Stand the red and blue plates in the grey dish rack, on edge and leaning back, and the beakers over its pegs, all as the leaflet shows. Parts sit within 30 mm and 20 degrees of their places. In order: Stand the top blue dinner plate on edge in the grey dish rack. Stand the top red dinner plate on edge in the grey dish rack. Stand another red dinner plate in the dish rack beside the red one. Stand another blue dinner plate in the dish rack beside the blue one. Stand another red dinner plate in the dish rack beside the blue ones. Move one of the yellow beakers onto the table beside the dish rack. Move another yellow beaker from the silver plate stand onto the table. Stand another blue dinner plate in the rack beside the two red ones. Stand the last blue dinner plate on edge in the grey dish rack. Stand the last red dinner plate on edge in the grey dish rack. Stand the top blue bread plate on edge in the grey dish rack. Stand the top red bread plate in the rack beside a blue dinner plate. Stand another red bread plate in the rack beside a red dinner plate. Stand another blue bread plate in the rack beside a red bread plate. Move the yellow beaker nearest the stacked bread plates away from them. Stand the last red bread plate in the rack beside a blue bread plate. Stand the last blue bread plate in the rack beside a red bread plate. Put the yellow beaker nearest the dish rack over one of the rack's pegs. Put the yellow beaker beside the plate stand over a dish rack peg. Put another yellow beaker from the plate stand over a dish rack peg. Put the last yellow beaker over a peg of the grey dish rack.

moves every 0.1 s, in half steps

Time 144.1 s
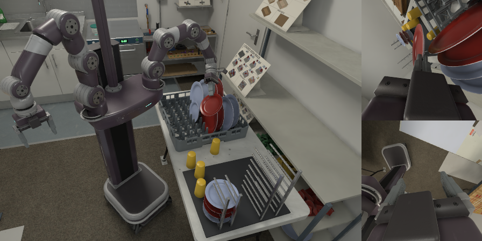C540 R369665410500600500430500428094e397571461 L554698541501562421560562550003e516608565

L466480609523508472500
L463480607524506471500
L460482603526506472500
L457482601528506473500
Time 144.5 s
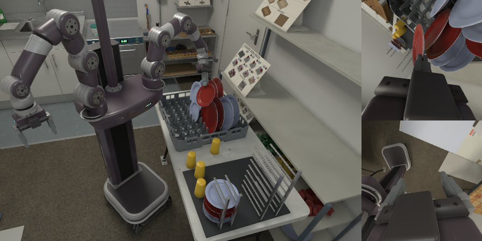C540 R369665410500600500430500428094e397571461 L545694566514574434574536556003e504601571

L456484596528506473500
L455488590530506472500
L456494581529506474500
L455498578530508477500
